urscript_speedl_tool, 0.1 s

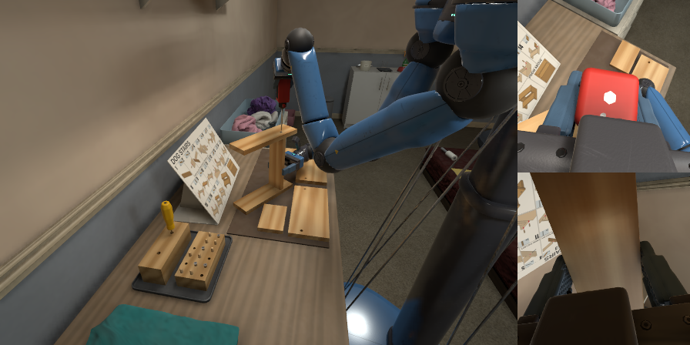R 79 566 967, -72 1 -69, 69 0 -72, 72. L 84 216 964, -12 65 75, 99 0 16, 46. Base. Camera 681, 0 52 85, 100 0 0

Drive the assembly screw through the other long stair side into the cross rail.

speedl(in_tool([0.000, 0.000, 0.000, 0.00, 0.00, 0.00]), a=5) # right
rq_move(88) # right
speedl(in_tool([0.047, -0.105, -0.064, 0.16, 0.01, -0.14]), a=5) # left
rq_move(156) # left
set_base([0.000, 0.000, 0.00])
